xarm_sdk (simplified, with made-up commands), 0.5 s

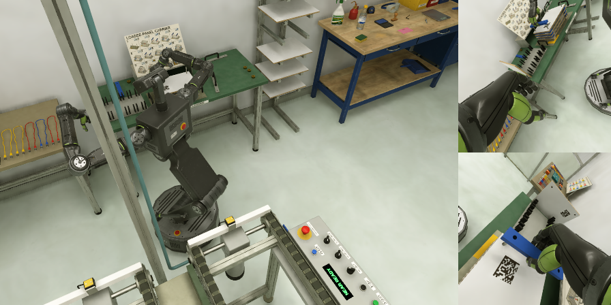R 441 -388 1034, 8 -4 -100, 50 87 1, 24, tips 15 28 124, 21 67 125, 4 67 125, -12 66 122, -28 65 109. L 340 273 1169, 1 0 -100, -43 90 -1, 50, tips 15 -14 125, 21 -79 126, 4 -79 126, -13 -80 122, -28 -82 110. Base. Camera -1106 1021 2442, 38 -57 -73, -84 -54 -1
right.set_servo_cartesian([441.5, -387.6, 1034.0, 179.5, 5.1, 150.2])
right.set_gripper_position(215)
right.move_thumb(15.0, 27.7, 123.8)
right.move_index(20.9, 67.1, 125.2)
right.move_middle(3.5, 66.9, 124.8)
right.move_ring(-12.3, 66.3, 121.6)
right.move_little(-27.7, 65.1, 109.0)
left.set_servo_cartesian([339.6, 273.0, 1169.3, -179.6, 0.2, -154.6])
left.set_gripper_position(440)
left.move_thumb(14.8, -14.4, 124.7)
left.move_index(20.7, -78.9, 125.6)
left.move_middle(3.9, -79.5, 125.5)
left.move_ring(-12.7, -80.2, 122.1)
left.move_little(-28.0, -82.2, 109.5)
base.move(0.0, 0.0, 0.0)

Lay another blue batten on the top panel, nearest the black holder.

right.set_servo_cartesian([440.0, -389.1, 1020.8, 177.1, 6.5, 150.5])
right.set_gripper_position(82)
right.move_thumb(15.0, 53.6, 114.8)
right.move_index(20.4, 52.5, 120.9)
right.move_middle(4.4, 60.0, 123.0)
right.move_ring(-12.2, 61.3, 120.2)
right.move_little(-27.7, 64.8, 108.8)
left.set_servo_cartesian([339.7, 273.1, 1169.3, -179.6, 0.2, -154.6])
left.set_gripper_position(436)
left.move_little(-28.0, -82.4, 109.5)
base.move(0.2, 0.0, 0.0)
